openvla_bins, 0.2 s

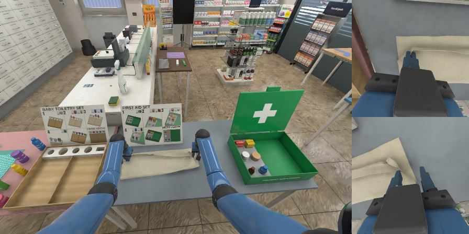R 144 251 931, 0 67 74, 100 4 -4, 50. L -319 278 941, 1 67 74, 100 4 -5, 2. Base. Camera 1647, 0 -73 -68

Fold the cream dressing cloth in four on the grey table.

129 127 127 127 128 128 189 127 127 127 129 129 128 113 128 128 128
